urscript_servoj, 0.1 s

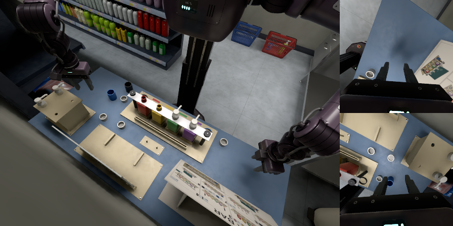R joints 97 72 -112 104 -74 -2 97, 424 -375 201, 0 0 -100, 41 -91 0, 48. L joints 80 73 -112 94 -58 -5 36, 404 417 98, 0 -1 -100, 97 26 0, 41. Torso joints 890. Base. Camera 703 129 719, -51 -18 -84, -39 92 4
servoj([1.6866, 1.2652, -1.9564, 1.8230, -1.2922, -0.0322, 1.6991]) # right
rq_move(144) # right
servoj([1.3944, 1.2677, -1.9568, 1.6484, -1.0181, -0.0887, 0.6285]) # left
rq_move(160) # left
set_torso([0.890])
set_base([0.000, 0.000, 0.0000])

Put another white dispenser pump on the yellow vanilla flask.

servoj([1.6638, 1.3110, -1.9275, 1.6545, -1.2979, 0.0017, 1.7922]) # right
rq_move(137) # right
set_base([0.000, 0.000, 0.0001])
